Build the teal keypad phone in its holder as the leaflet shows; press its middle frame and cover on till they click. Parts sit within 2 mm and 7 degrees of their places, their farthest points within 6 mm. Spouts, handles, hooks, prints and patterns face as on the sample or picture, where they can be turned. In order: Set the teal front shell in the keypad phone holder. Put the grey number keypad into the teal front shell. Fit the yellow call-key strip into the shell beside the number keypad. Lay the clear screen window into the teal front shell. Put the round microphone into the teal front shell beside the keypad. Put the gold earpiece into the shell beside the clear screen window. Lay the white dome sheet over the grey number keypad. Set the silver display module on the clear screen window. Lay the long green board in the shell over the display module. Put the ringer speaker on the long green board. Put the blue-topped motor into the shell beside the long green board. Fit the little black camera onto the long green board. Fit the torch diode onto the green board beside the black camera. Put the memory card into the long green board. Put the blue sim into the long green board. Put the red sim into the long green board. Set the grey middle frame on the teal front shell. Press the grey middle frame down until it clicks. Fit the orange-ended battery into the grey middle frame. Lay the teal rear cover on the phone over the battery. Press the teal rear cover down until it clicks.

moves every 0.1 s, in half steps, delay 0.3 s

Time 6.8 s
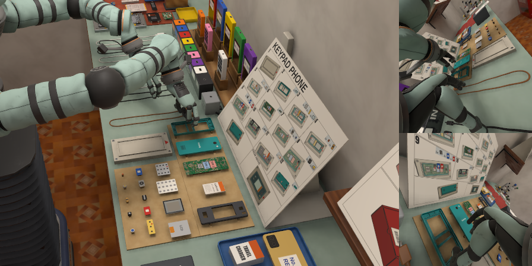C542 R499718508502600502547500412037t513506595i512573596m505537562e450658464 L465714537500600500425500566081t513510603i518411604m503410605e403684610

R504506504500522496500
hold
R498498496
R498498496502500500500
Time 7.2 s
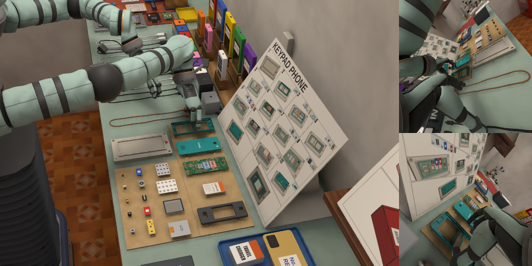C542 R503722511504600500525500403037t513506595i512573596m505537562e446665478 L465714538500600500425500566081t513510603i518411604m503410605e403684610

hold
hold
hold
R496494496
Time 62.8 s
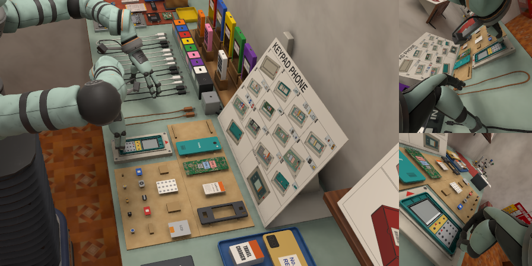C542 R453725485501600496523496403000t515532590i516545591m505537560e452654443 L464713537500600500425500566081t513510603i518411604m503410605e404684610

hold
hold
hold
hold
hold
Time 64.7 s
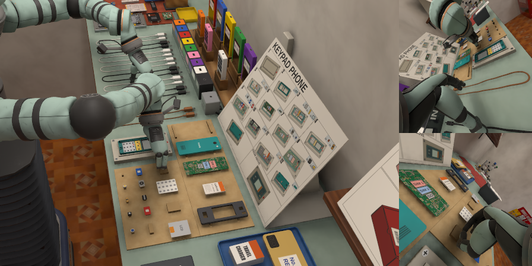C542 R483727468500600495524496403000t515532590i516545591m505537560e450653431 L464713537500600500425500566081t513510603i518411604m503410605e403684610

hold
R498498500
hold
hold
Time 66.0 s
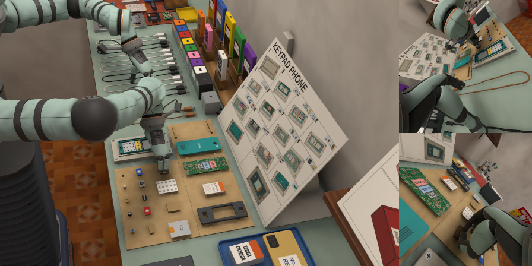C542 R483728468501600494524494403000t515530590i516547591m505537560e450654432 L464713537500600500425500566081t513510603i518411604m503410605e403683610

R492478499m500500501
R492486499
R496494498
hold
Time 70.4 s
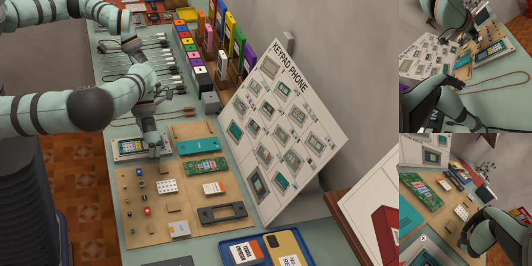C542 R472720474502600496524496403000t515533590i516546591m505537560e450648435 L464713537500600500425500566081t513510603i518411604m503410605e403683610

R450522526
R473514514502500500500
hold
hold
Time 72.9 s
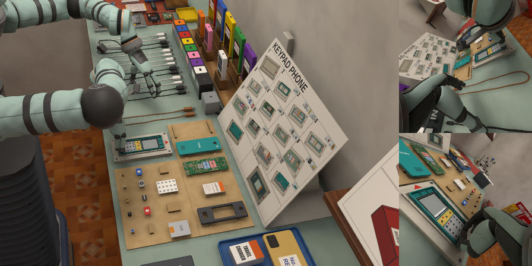C542 R453727486499600497524497403000t515533590i516546591m505537560e452656444 L464713537500600500425500566081t513510603i518411604m503410605e403684610

Ri500503500m500500501
Rm500500502
Rt500499500
hold
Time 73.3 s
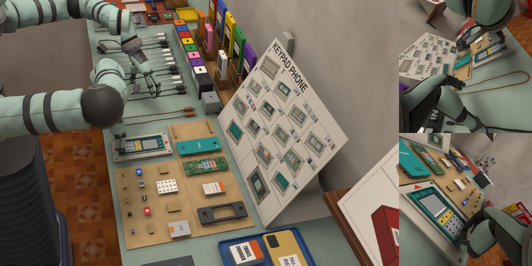C542 R453727486499600497524497403000t515531590i516547591m505537560e452656444 L464713537500600500425500566081t513510603i518411604m503410605e403684610

R498496500m500500501
R498492500i500501500
R496492504504500502500
R495494512510500501500
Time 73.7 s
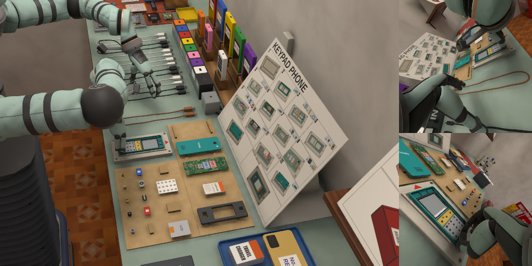C542 R453727486499600497524497403000t515530590i516548592m505537561e452656444 L464713537500600500425500566081t513510603i518411604m503410605e403684610

R495496512512500499500
hold
R498498500
R498500500
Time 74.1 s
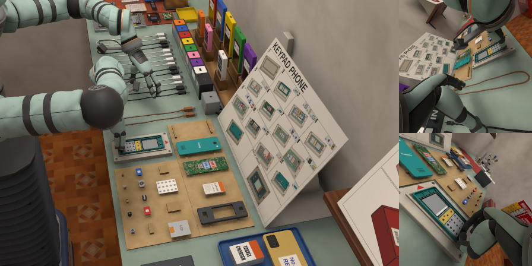C542 R452726488499600503524503403000t515530590i516549592m505536562e452657442 L464713537500600500425500566081t513510603i518411604m503410605e403684610

R498500500
R498500498
hold
hold
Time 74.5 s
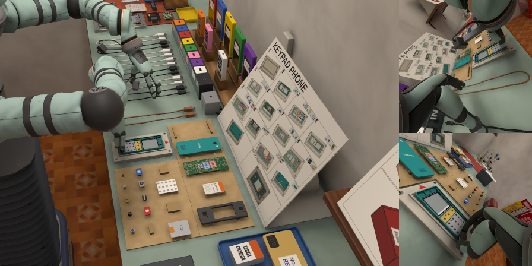C542 R452726488499600503524503403000t515530590i516549592m505536562e452657442 L464713537500600500425500566081t513510603i518411604m503410605e403684610

R498498500
hold
hold
hold
hold
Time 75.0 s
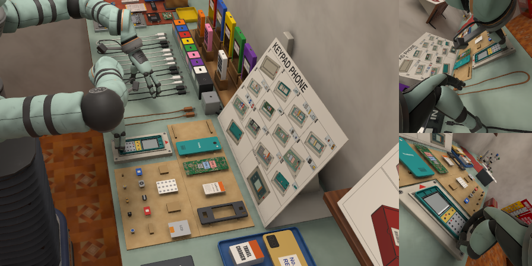C542 R452727488499600503524503403000t515530590i516549592m505536562e452657442 L464713537500600500425500566081t513510603i518411604m503410605e403684610

hold
R498492498
R498488498t500499500
R496482498
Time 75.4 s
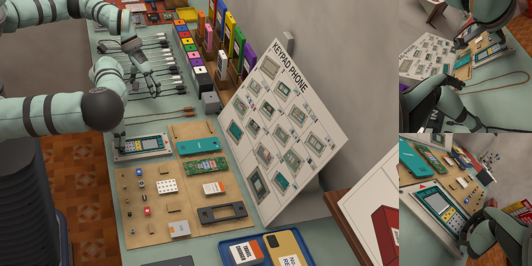C542 R452727488499600503524503403000t515530590i516549592m505536562e452657442 L464713537500600500425500566081t513510603i518411604m503410605e403684610

R494478499
R490482497
R486488495
hold
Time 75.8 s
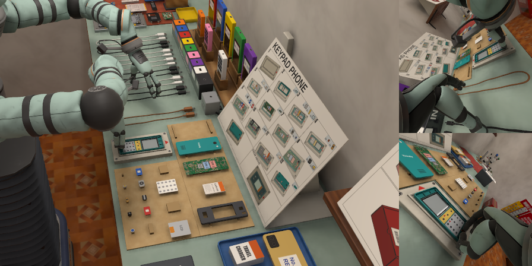C542 R452724488499600503524503403001t515530590i516549592m505536562e452655442 L464713537500600500425500566081t513510603i518411604m503410605e403684610

hold
R498496500
hold
hold
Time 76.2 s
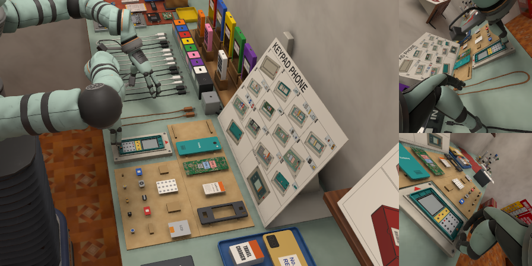C542 R450722488499600503524503403001t515529590i516549592m505536562e452654441 L464713537500600500425500566081t513510603i518411604m503410605e403684610

hold
R502488482t500496500i499505500
R506480459498500500500
R511486437496502498500
R515494420
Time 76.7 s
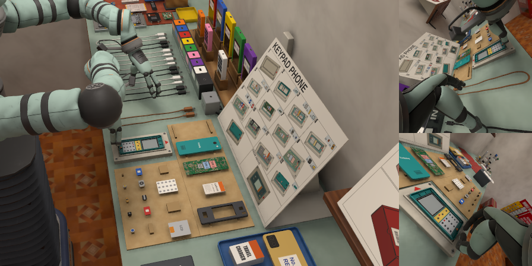C542 R451721486499600503524503403002t515529590i516550592m505536562e451653440 L464713537500600500425500566081t513510603i518411604m503410605e404684610

R517496414496502500500
R516498412496504500500
R517498414496502498500
R517496414496502498500e468498431
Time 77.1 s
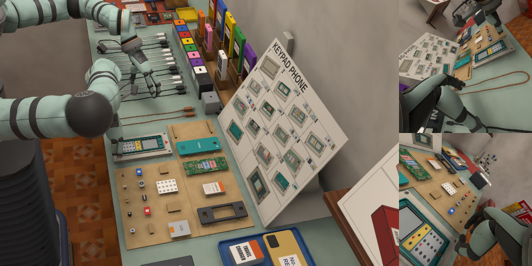C542 R454720470500600501522501403007t515526590i515554592m505536562e448649425 L464713537500600500425500566081t513510603i518411604m503410605e403684610

R518498412496502498500
R517502416494502499500
R512508435494502499500
R508516457496502498500
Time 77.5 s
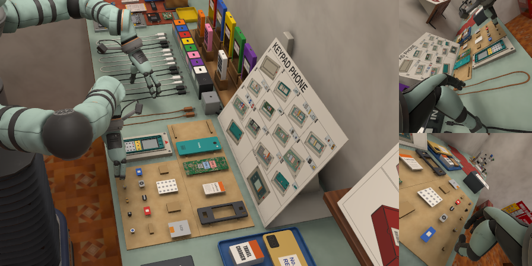C542 R458720451500600499521499402007t515526590i515554592m505536562e440648408 L464713537500600500425500566081t513510603i518411604m503410605e403684610

R502512480
R499502494
hold
hold
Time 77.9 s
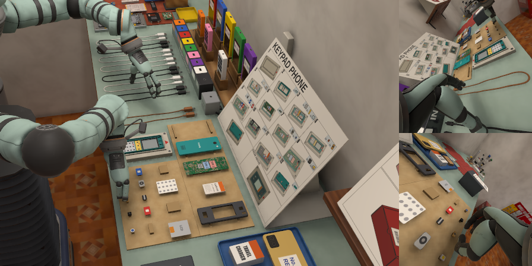C542 R461723440501600496519496402007t515526590i515554592m505536562e435649402 L464713537500600500425500566081t513510603i518411604m503410605e404684610

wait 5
R500508502500504500500
R504520504500506500500
R504520502
R500514500
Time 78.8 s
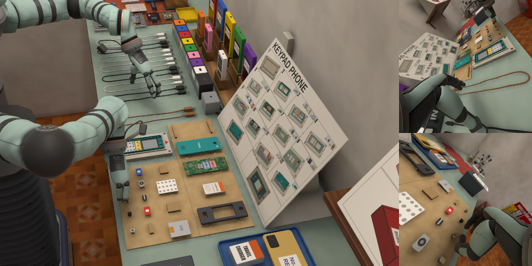C542 R461724440501600496519496402007t515526590i515554592m505536562e436649402 L464713537500600500425500566081t513510603i518411604m503410605e404684610

R498508500
R498502500
R498500500
hold
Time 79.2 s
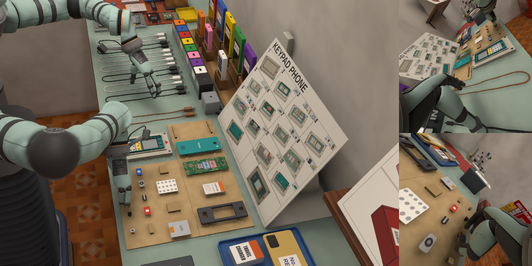C542 R462728440500600496517496402007t515526590i515554592m505536562e438652403 L465713537500600500425500566081t513510603i518411604m503410605e404684610

hold
hold
Rt500505500i500495500
hold
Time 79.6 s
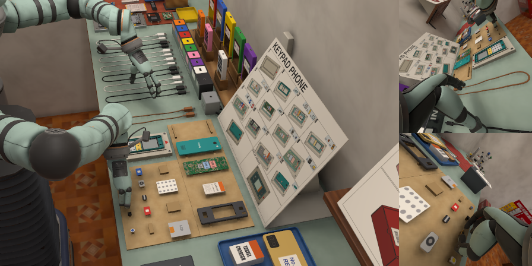C542 R462729440501600496517496402007t515526590i515554592m505536562e438652403 L464713537500600500425500566081t513510603i518411604m503410605e404684610

Ri501495500
Ri501495500
Rt500499499i500498499
Rt500500499i500498498m500500498
Rt500502498i500497498m500500497
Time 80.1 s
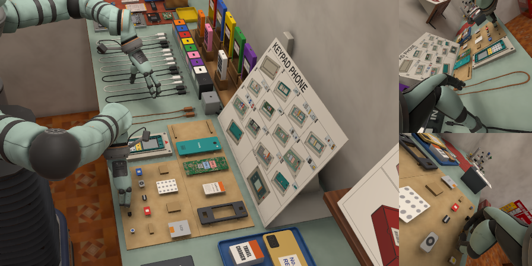C542 R462729440501600496517496402002t515529591i515550592m505536562e438652403 L464713537500600500425500566081t513510603i518411604m503410605e404684610

hold
Rm500500498
Rt501503499m500500498
hold
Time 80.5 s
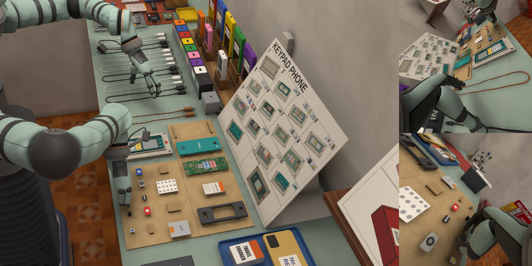C542 R462729440501600496517496402002t514528590i515549591m505537559e438652403 L465713537500600500425500566081t513510603i518411604m503410605e404684610

R498494500
R498492500
R496488500
R496480500
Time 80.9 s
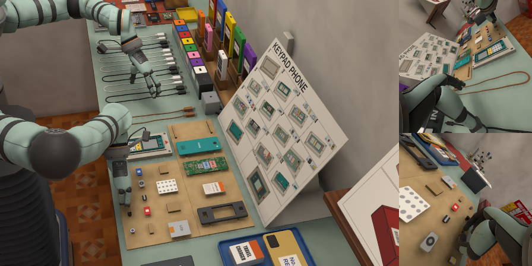C542 R462729440501600496517496402002t515528590i515549592m505537558e438652403 L464713537500600500425500566081t513510603i518411604m503410605e404684610

R501470510
R509460529
R517464555
R525480578
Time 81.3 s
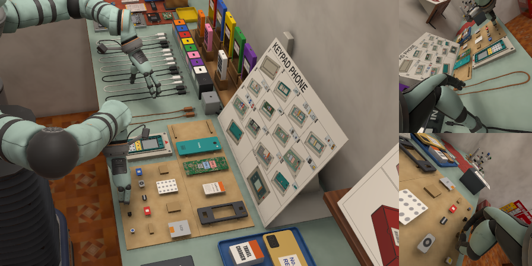C542 R462725441501600496517496402002t515528590i515549592m505537558e437650403 L464713537500600500425500566081t513510603i518411604m503410605e404684610

R528494592498498500500
R528498594
R528496594
R530496594502498498500
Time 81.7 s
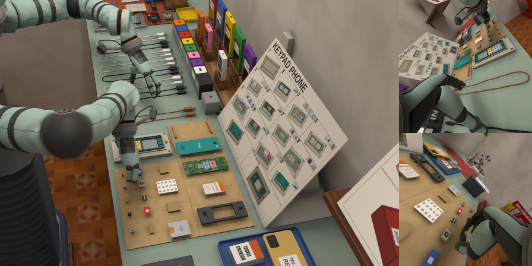C542 R467721457500600495517495402002t515528590i515549592m505537558e445648418 L465713537500600500425500566081t513510603i518411604m503410605e404684610

R530500594
R530506594
R525512582
R519520559502498498500e507534560
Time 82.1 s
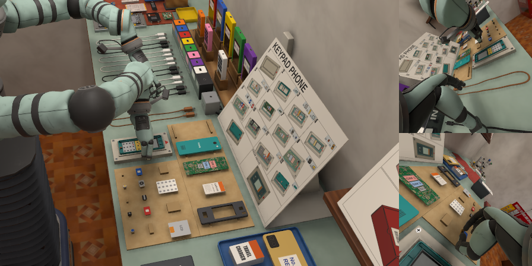C542 R474721478500600495518495402002t515528590i515549592m505537558e450650438 L464713537500600500425500566081t513510603i518411604m503410605e404684610

R511518533
R503508512
hold
hold
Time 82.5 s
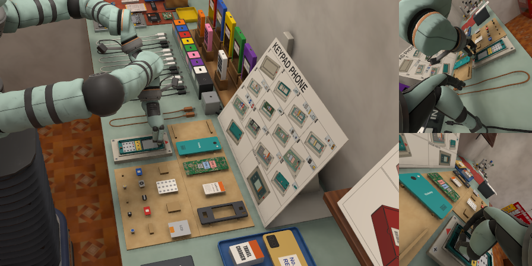C542 R479725492501600495519495402002t515528590i515549592m505537558e452655452 L464713537500600500425500566081t513510603i518411604m503410605e404684610

hold
hold
hold
hold
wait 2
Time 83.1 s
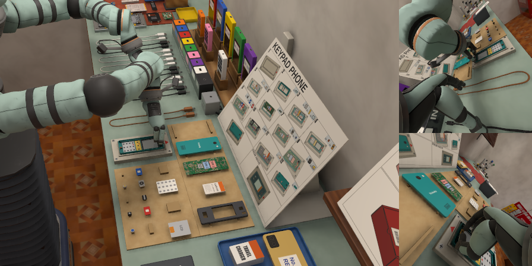C542 R479725492501600496519495402002t515528590i515549592m505537558e452655452 L464713537500600500425500566081t513510603i518411604m503410605e403684610

R498498498500502500500
R498502496500504500500
R496504498500504500500
R496504498
R498502498
R500502498
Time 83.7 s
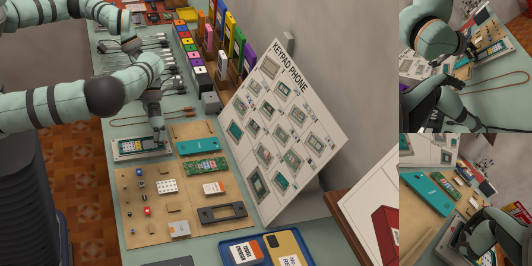C542 R479726492501600495517495402002t515528590i515549592m505537558e452656452 L464713537500600500425500566081t513510603i518411604m503410605e404684610

R500500500
hold
hold
hold
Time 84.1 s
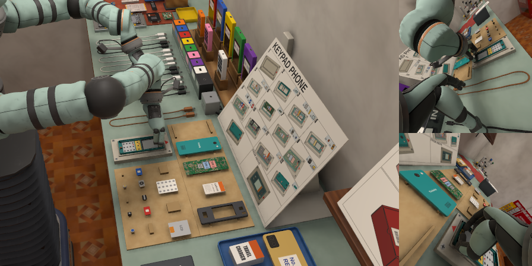C542 R479727492501600495517495401002t515528590i515549592m505537558e452657453 L464713537500600500425500566081t513510603i518411604m503410605e404684610

R498496498
R498494498500500502500
R498496498
hold
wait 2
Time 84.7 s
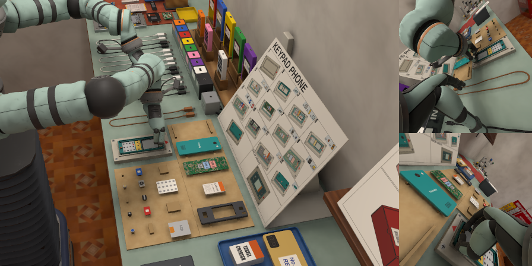C542 R479727492500600495517495402002t515528590i515549592m505537558e452657453 L464713537500600500425500566081t513510603i518411604m503410605e404684610

Rt500501500i500499500
Rt500501500i500499500
Rt500499500i500501500
Rt500498500i500502500
hold
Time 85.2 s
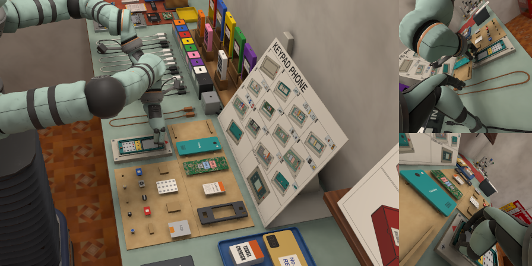C542 R479727492500600495517495401002t515528590i515549592m505537558e452657453 L464713537500600500425500566081t513510603i518411604m503410605e404684610

Rt500499500i500503500m500500502
Rm500500503
Rm500500504
hold
Rm500500502
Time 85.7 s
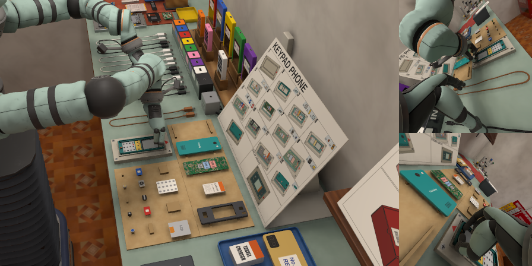C542 R479727492500600495517495401005t515526590i515552592m505536558e452657453 L464713537500600500425500566081t513510603i518411604m503410605e404684610

R498496498
R498490498
R498484498
R494480499
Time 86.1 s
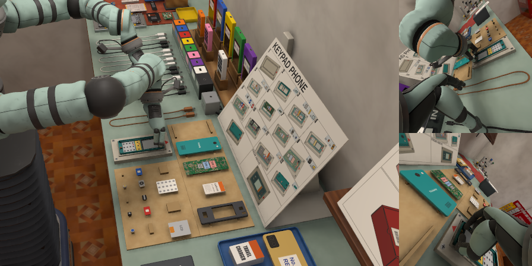C542 R479727492500600495517495401006t515526590i515553592m505536562e452657452 L464713537500600500425500566081t513510603i518411604m503410605e404684610

R490480499
R488484497
R488490497
hold
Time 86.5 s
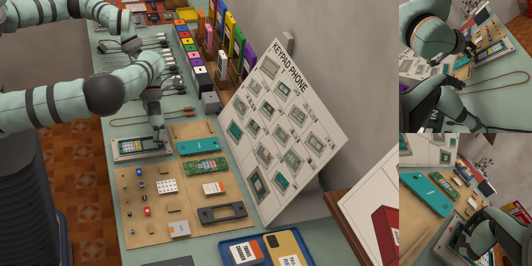C542 R478723492500600495517496402006t515526590i515553592m505536562e452654452 L464713537500600500425500566081t513510603i518411604m503410605e404684610

R498496498
hold
hold
R499488492502484500500t499494500i499506499
R502480482502468500500t499489501i498511500
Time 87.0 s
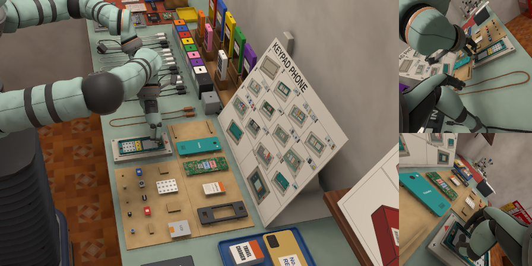C542 R477722492500600495517496402006t515526590i515553592m505536562e452653451 L464713537500600500425500566081t513510603i518411604m503410605e404684610

R504484474502462498500t497485502i498515500
R505492467502462498500t498487501i498512500
R507498463500462500500t499492500i499507500
R507498463500462500500e495504444
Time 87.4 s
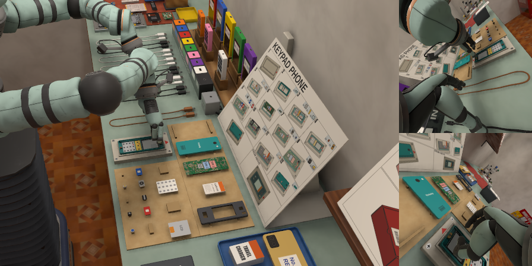C542 R477720488501600497535496407020t514517591i514563592m505536562e451650445 L464713537500600500425500566081t513510603i518411604m503410605e404684610

R505496465502462500500e493506438
R505498463502462500500e489500445
R507498463502462500500
R507496463502462500500
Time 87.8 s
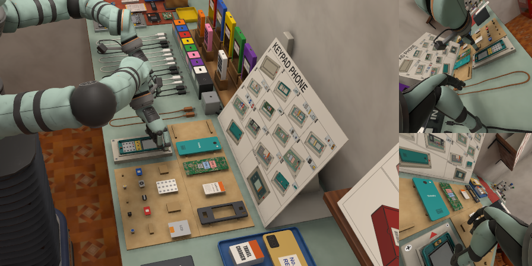C542 R479720481502600498561497421031t513509591i513570592m505536562e449649432 L465713537500600500425500566081t513510603i518411604m503410605e403683610

R507496465502462500500
R507498465502462500500
R507496463502464500500
R507496463502464500500
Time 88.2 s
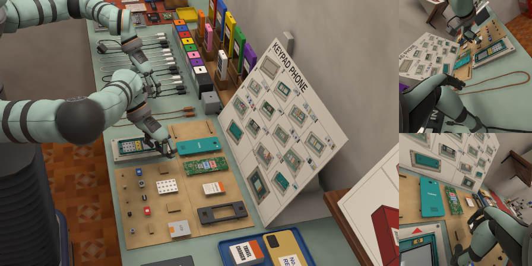C542 R481720473502600500582498443031t513509591i513570592m505536562e445648418 L465713537500600500425500566081t513510603i518411604m503410605e404684610

R507496465502462500500
R507498465500462500500
R507498465500462500500
R507496465502462500500
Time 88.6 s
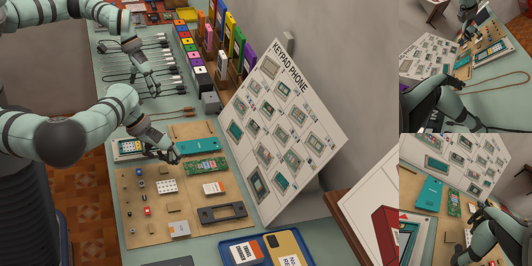C542 R483720465502600502595499468031t513509591i513570592m505536562e438649404 L464713537500600500425500566081t513510603i518411604m503410605e404684610

R505498465502462500500
R505502467502462502500
R506510473502464502500
R504516482502466500500
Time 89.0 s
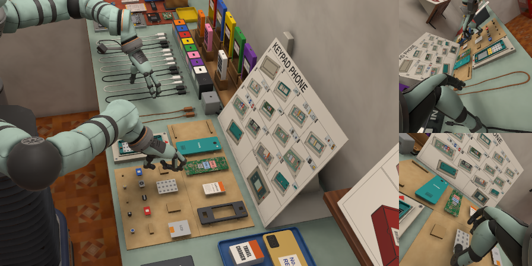C542 R485720457501600503600499498031t513509591i513570592m505536562e428651393 L464713537500600500425500566081t513510603i518411604m503410605e404684610

R501512492500478500500
hold
hold
hold
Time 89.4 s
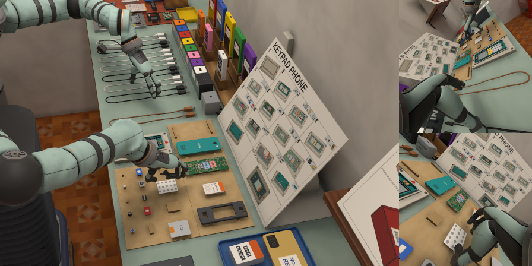C542 R487723453499600504598500521031t513509591i513570592m505536562e424652388 L465713537500600500425500566081t513510603i518411604m503410605e404684610

hold
hold
R496496502
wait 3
R496508500
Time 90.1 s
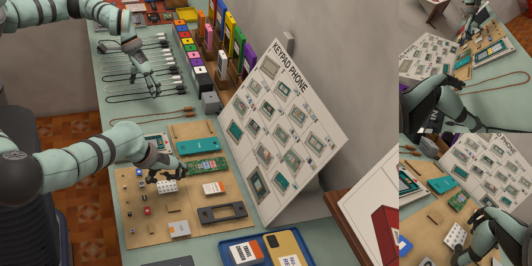C542 R486723453499600504598500521031t513509591i513570592m505536562e424652388 L465713537500600500425500566081t513510603i518411604m503410605e404684610

R496520500500498500500
R498520500
R498514500
R498508500
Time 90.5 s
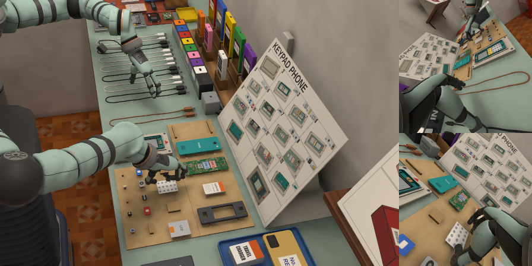C542 R486726453499600504598500522031t513509591i513570592m505536562e424653389 L464713537500600500425500566081t513510603i518411604m503410605e404684610

R498504500
hold
hold
hold
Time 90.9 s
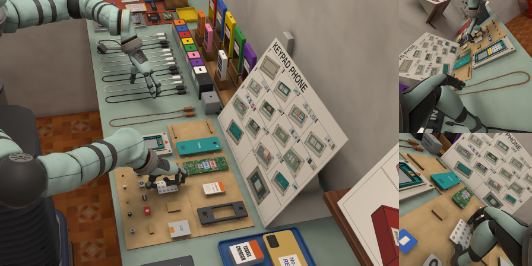C542 R486729453499600504597500522031t513509591i513570592m505536562e425654389 L464713537500600500425500566081t513510603i518411604m503410605e404684610

Rt501504499i501495500
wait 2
Ri500499499
Rt499504499i500496498m500500499
Ri500495498m500500497
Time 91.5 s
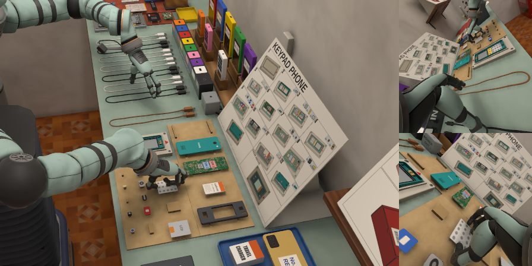C542 R486729453499600504598500522028t514511591i513567592m505536562e425654389 L464713537500600500425500566081t513510603i518411604m503410605e404684610

hold
Ri501495499m500500497
Rm500500497
hold
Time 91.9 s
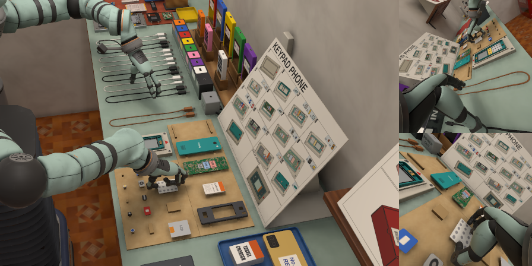C542 R486729453499600504598500522028t513512591i513568591m505536560e425654389 L465713537500600500425500566081t513510603i518411604m503410605e404684610

hold
R498494500m500500498
R498490500
R498482502
R494476505
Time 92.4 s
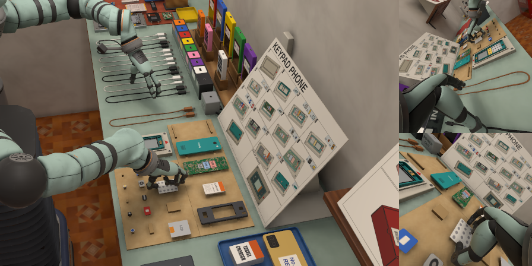C542 R486729453499600504598500522027t513512591i513568591m505536557e425654389 L464713537500600500425500566081t513510603i518411604m503410605e404684610

R485466517500500502500
R473458535
R457470556498500502500e522486524
R444486575498500504500e537488537
